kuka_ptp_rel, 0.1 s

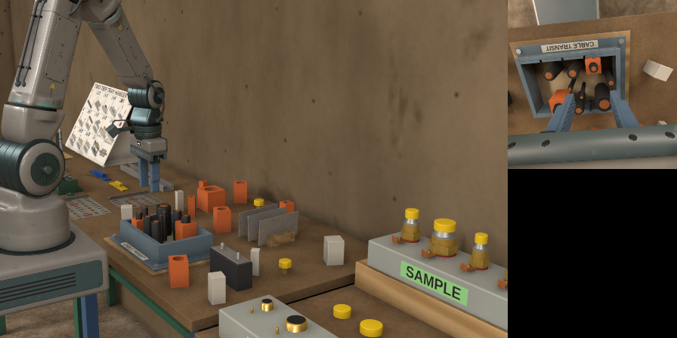R joints -19 14 6 131 -2 35 26, 386 148 157, 0 0 -100, -1 100 0, 49. Torso joints 574. Base. Camera -293 -1347 629, 53 81 -26, 84 -55 1

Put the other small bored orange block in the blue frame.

PTP_REL {A1 1.05, A2 2.58, A3 -0.49, A4 -3.43, A5 -0.05, A6 0.75, A7 -1.32}
